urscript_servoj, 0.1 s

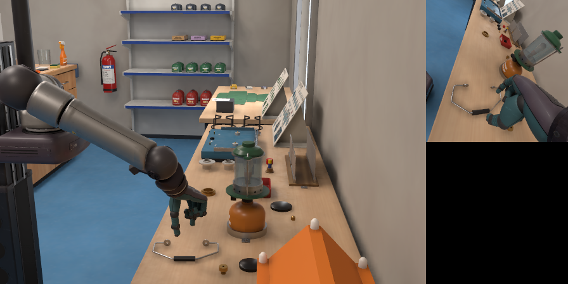R joints 73 78 59 83 -29 51 -86, 505 -207 95, -1 1 -100, 44 90 0, 35, tips 15 13 124, 15 82 126, 6 43 74, -10 40 66, -21 39 60. Torso joints 764. Base. Camera 679 -1325 632, -9 96 -27, 100 9 0
servoj([1.2740, 1.3656, 1.0255, 1.4493, -0.5087, 0.8859, -1.5072])
rq_move(163)
set_thumb([0.015, 0.013, 0.124])
set_index([0.015, 0.082, 0.126])
set_middle([0.006, 0.043, 0.074])
set_ring([-0.010, 0.040, 0.066])
set_little([-0.021, 0.039, 0.060])
set_torso([0.764])
set_base([0.000, 0.000, 0.0000])

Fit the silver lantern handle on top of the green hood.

servoj([1.3203, 1.2915, 0.9666, 1.5905, -0.4885, 0.6032, -1.2565])
rq_move(151)
set_thumb([0.015, 0.009, 0.124])
set_index([0.015, 0.085, 0.126])
set_middle([0.006, 0.044, 0.074])
set_little([-0.021, 0.039, 0.059])
set_base([0.000, 0.000, -0.0004])
